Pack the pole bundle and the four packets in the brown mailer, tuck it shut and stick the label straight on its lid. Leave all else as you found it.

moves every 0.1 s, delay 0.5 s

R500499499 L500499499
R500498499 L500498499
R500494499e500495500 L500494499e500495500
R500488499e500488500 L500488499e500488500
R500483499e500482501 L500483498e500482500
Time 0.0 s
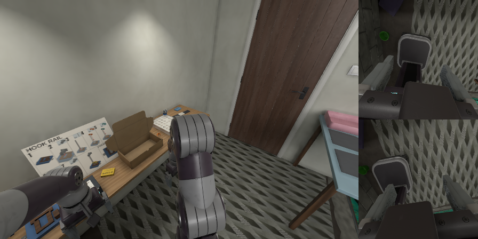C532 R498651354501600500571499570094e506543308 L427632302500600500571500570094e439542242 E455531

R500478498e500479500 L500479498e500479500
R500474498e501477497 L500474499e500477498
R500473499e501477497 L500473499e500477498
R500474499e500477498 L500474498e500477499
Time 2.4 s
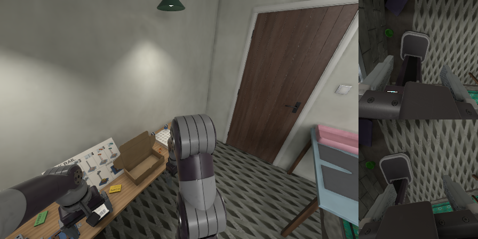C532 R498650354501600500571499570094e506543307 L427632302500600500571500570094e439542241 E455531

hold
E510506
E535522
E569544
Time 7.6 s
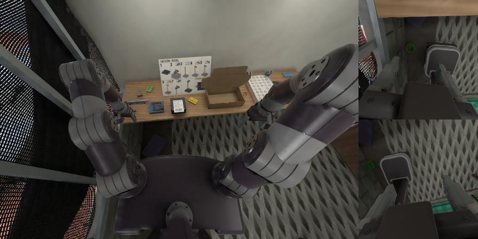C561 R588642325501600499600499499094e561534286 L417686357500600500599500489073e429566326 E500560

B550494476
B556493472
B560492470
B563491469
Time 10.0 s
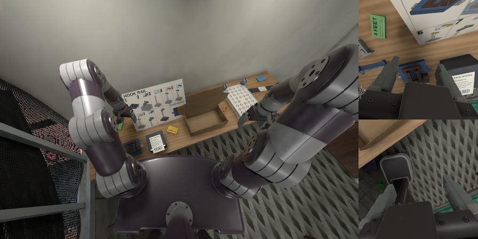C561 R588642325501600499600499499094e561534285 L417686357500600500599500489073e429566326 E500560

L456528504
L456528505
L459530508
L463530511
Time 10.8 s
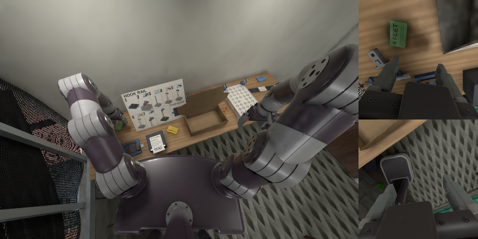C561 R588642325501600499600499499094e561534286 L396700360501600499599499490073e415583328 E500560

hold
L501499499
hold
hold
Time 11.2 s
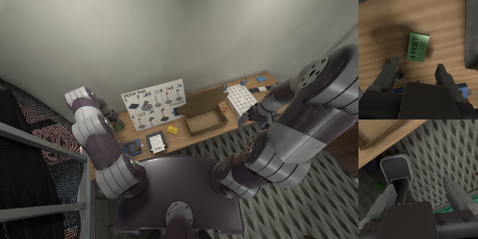C561 R588642325501600499600499499094e561534286 L384711364501600499599499489073e408599329 E500560

L499507508
L498514515
L499520514500499500500
L499522511
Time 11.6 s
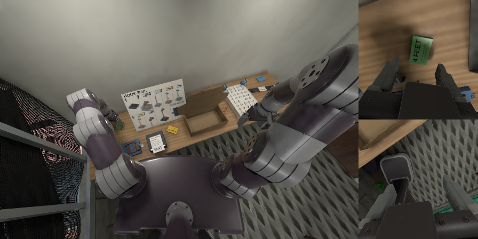C561 R588642325501600499600499499094e561534286 L382712365500600500599500489073e408600329 E500560

L500523506
L500519501501500501500
L500511499
hold
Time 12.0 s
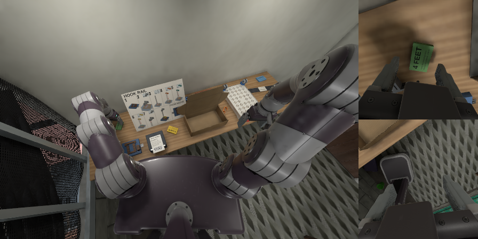C561 R588642325501600499600499499094e561534286 L382716369500600500599500490073e408605330 E500560

hold
L500499499500500500460
L500499499500500500460
L500499499500500500460
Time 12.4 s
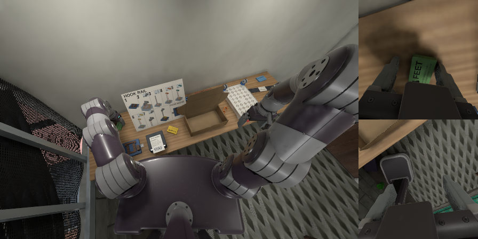C561 R588642325501600499600499499094e561534286 L382726371500600500600500490073e409618330 E500560

L501499499501500500490
L501499499501500500490
L501499499500500500490
hold
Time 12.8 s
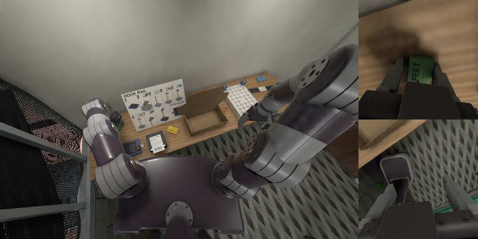C561 R588642325501600499600499499094e561534286 L381726371500600500600500490044e409618330 E500560

hold
hold
hold
R500500499500500500483 L500487500
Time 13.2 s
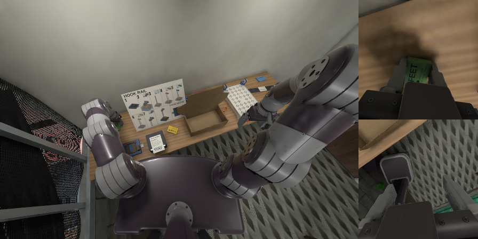C561 R588642325501600499600499499094e561534286 L382726371500600500600500490044e409618331 E500560

L500474499
R501499499 L501461497
L501455491
L501460477
L501471463
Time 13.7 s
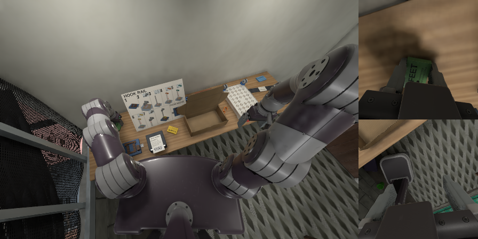C561 R588642325501600499600499499094e561534286 L382725371500600500600500490044e409618330 E500560

L501478454
L501480451
L501481450
L501482451
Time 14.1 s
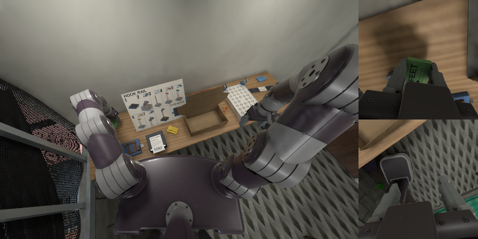C561 R588642325501600499600499499077e561534286 L381708367499600501600501490044e408597329 E500560

L501482451
L501483453
L501486461
L501489472
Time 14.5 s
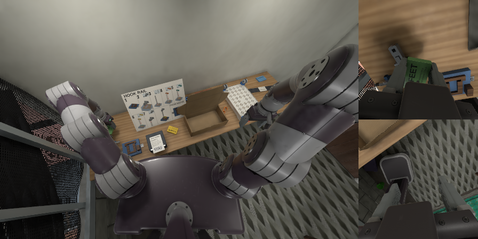C561 R588642325501600499600499499077e561534286 L381700351499600501600501490044e406585323 E500560

L501494484
hold
hold
hold
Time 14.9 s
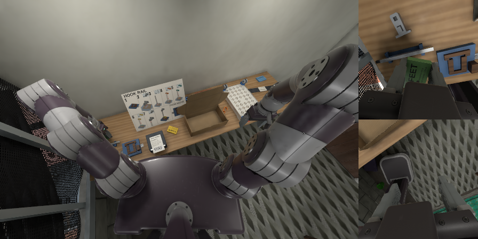C561 R588642325501600499600499499077e561534286 L381693330499600501600501490044e403571311 E500560

hold
hold
R501499498
R501499497
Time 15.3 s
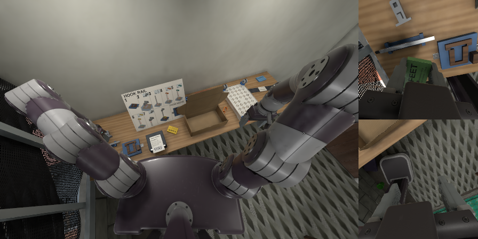C561 R588642325501600499600499499077e561534286 L381692326500600500600500490044e403570308 E500560

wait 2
R501500499
hold
B501498500
B502494502
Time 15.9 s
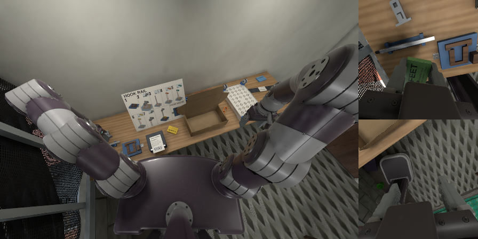C561 R588641325501600499600499499077e561534286 L381692326500600500600500490044e403570308 E500560

B504487505
B507480507
B510473509
B512467512
B514461514
B516455516
